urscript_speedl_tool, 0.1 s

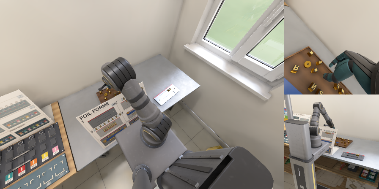R -269 652 493, 2 100 1, -56 0 83, 13, tips 13 21 105, 13 57 105, 5 36 62. Base. Head -34 58. Camera 766, 0 84 54, 100 0 0

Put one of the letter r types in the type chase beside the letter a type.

speedl(in_tool([0.149, -0.015, 0.113, 0.01, -0.02, -0.90]), a=5)
rq_move(213)
set_thumb([0.000, 0.000, 0.000])
set_index([0.000, 0.000, 0.000])
set_middle([0.000, 0.000, 0.000])
set_base([0.000, 0.000, 0.00])
set_head([0.00, 0.00])
